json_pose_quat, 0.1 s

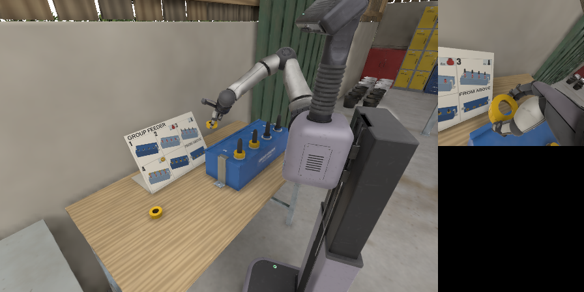R 480 -247 288, 38 7 -92, 18 -98 0, 46, tips 13 6 105, 20 65 106, 5 64 105, -9 36 47. Base. Camera 139 642 713, 28 -82 -50, -95 -33 0
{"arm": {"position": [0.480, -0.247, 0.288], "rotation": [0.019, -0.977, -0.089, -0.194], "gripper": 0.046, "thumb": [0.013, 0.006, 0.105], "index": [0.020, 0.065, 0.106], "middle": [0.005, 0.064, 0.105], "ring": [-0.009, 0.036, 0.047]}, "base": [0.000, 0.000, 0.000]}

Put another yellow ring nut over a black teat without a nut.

{"arm": {"rotation": [0.019, -0.977, -0.088, -0.194], "gripper": 0.031, "thumb": [0.013, 0.025, 0.103], "index": [0.019, 0.054, 0.103], "middle": [0.005, 0.056, 0.103]}, "base": [-0.034, -0.022, -0.119]}
